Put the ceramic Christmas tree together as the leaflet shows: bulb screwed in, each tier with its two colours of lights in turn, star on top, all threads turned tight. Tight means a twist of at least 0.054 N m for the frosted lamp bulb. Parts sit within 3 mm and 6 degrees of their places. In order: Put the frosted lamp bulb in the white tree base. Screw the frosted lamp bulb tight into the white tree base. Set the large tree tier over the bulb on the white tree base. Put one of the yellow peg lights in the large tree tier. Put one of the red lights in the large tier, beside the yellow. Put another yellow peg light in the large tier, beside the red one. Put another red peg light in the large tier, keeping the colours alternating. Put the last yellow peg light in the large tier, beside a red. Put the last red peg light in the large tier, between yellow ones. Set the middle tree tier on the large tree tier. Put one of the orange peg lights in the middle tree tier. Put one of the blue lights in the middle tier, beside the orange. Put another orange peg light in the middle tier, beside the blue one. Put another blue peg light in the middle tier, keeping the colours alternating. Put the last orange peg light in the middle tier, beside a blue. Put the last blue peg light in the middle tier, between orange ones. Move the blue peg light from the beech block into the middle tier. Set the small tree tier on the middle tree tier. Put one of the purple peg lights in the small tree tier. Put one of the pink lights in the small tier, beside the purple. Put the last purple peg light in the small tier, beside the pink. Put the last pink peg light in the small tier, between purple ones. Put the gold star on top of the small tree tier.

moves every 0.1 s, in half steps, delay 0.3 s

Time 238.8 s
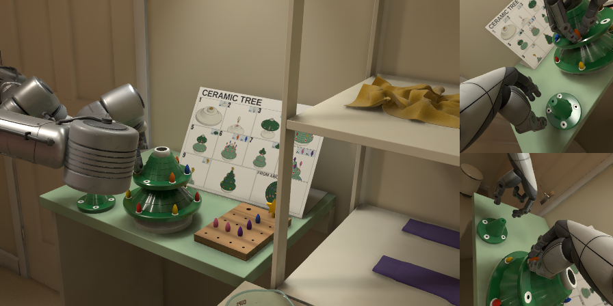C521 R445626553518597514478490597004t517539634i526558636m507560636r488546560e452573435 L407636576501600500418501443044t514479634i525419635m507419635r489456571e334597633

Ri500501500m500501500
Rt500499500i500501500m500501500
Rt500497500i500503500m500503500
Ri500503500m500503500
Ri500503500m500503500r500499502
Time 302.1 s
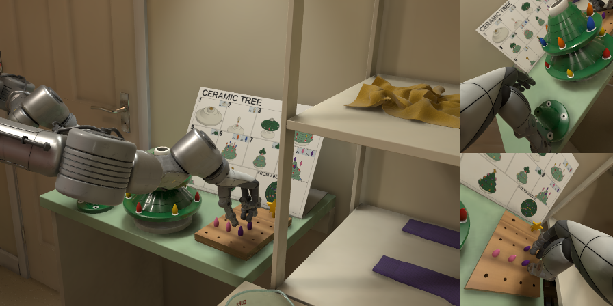C521 R510646526514599497577491563018t516533634i526568636m507568635r489543571e451575431 L415640570501600500418501443104t508517629i525381631m507381631r489379628e341602627

L498546499
L496534498
L496518500
L497504501
hold
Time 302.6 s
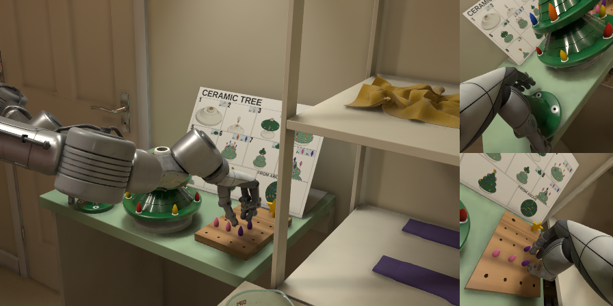C521 R510646526514599497577491563018t516533634i526568636m507568635r489543571e451575431 L415657570505600497418502443104t508517629i525381631m507381631r489379628e334610626

hold
Lt500499501i500502501m500501501r500503501
Lt500495503i500505503m500505503r500506503
Li500505503
Lt501495503i500506503m500505503r500505502
Lt500496502i500506502m500505501r500505501
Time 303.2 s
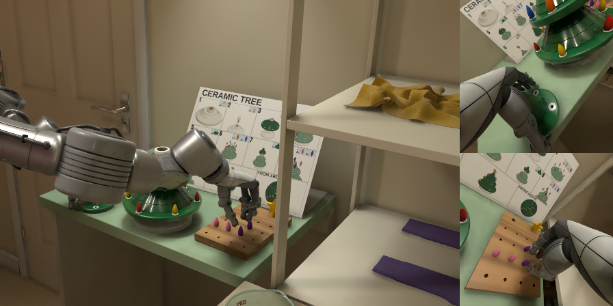C521 R510646526514599497577491563018t516533634i526568636m507568635r489543571e451575431 L415659570505600496418502443104t508517629i525382632m507381632r489381628e334612625

Lt501495502i500505501m500505501
Lt501494501i500504500m500505500r500504501
Lt500499500i500505500m500505500r500506500
Li500505500m500501500
Lt500499500i500501500r500505500
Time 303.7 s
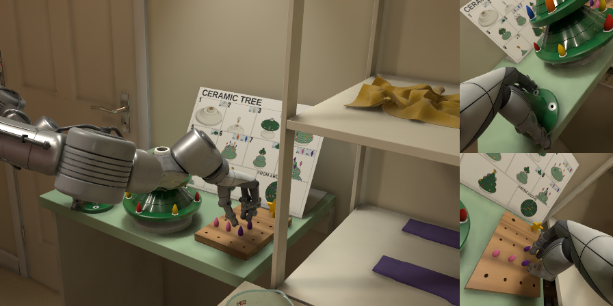C521 R510646526514599497577491563018t516533634i526568636m507568635r489543571e451575431 L415659570505600496418502443104t509510633i525391635m507390635r489389631e334612625

Lt501482503i500505501m500503500r500503500
Lt501467503i499513502m500508500
Lt502459502i499520502m500512501r500506501
Lt501461501r500507501
Lt501462501i499521502m500514501r500508501
Lt501462500r500507501
Lt501461500m500513500
Lt501461500
L496494500t501461500
L496490500t501462500
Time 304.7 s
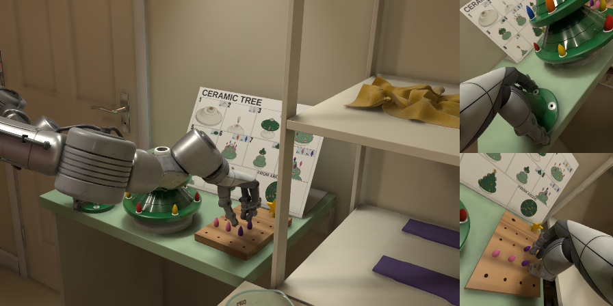C521 R510646526514599497577491563018t516533634i526568636m507568635r489543571e451575431 L415659570505600496418502443096t509506634i525395636m507392635r489395631e334612625

L497482501t501462500
L498478499t501462500
L498484499t501462500
L497492501t501462500
Lt501462500
Lt501462501
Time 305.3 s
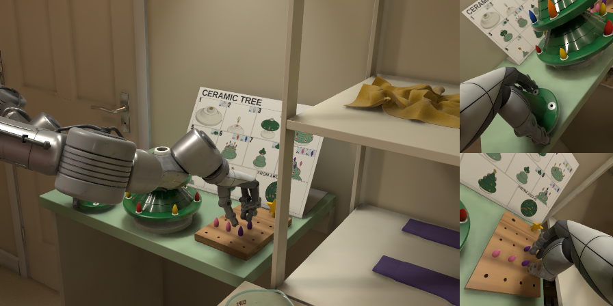C521 R510646526514599497577491563018t516533634i526568636m507568635r489543571e451575431 L415657570505600496418502443096t509506633i526395636m507391635r489395631e334611626

L497496501t501462501i497521501
L497486501t501461500
L498472499t501461500i497520501e511482505
L498458499t501461500e517476507
L501446498t501461500r501506501e519474506
L506436496t501461500e524468503
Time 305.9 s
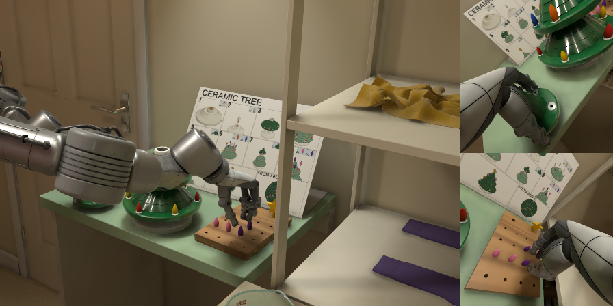C521 R510646526514599497577491563018t516533634i526568636m507568635r489543571e451575431 L415655570505600496418502443096t509506633i525396636m506392635r489395631e334610626

L514428493t500461500e532462500
L526420489t500461500e543458494
L536414485t500461500e555452488
L544416481t500461500
L551416480t500461500
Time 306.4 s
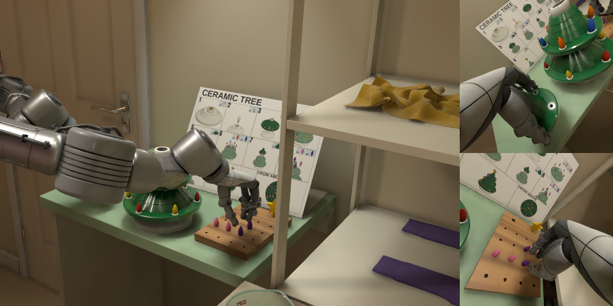C521 R510646526514599497577491563018t516533634i526568636m507568635r489543571e451575431 L417640569506600496418503443096t509506633i525395636m506392635r489395632e340602627

L553418481t500461500
L553422481501502498500t500461500
L562432475t500461500r501505500e555446466
L570444470t500461500
L579462469t500461500r501506500
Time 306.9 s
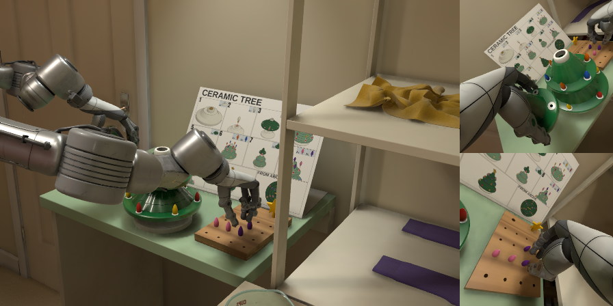C521 R510647526514599497577491563018t516533634i526568636m507568635r489543571e451575431 L430618564505600496418502443096t509506633i525395636m506392635r489395632e356589622

L584482469t500461500m501513500
L582494468t500461500r501507501
L571502473t499461500
L544514483t499461500
L515522495t499461500r501506501
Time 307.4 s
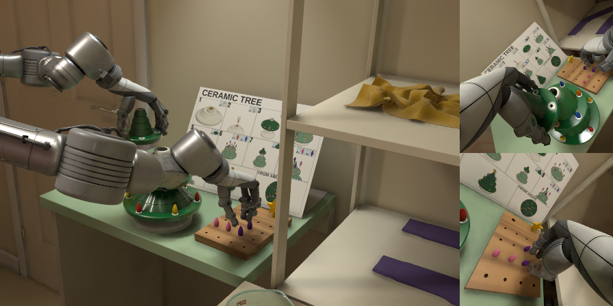C521 R510646526514599497577491563018t516533634i526568636m507568635r489543571e451575431 L451606556504600497417502444096t509506633i525395636m506392635r489395631e370578609

L499516502t499461500
Lt499461500
Lt499461500
Lt499461500
Lt499461500
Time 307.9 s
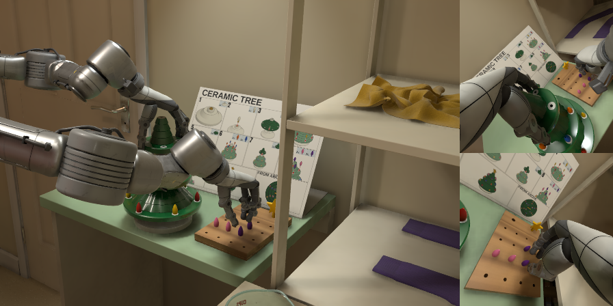C521 R510646526514599497577491563018t516533634i526568636m507568635r489543571e451575431 L462609552505600497417502444096t509506633i525395636m507392635r489395632e375578601

L496498498501502498500t499461500
L496502498t499461500
L496504498502502501500t499461500
L496506500t499461500
L496506500t499461500e500498500
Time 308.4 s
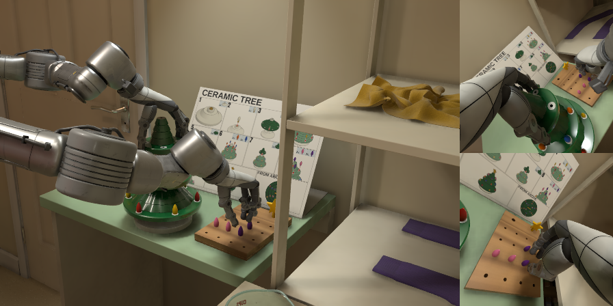C521 R510647526514599497577491563018t516533634i526568636m507568635r489543571e451575431 L462610552506600497417503444096t509506633i525395636m507392635r489395632e375578601

L497508501t499461500r502505500
L497506501t499461500
L496508500t499461500
L496508500t499461500r501506501
L496506500t499461500
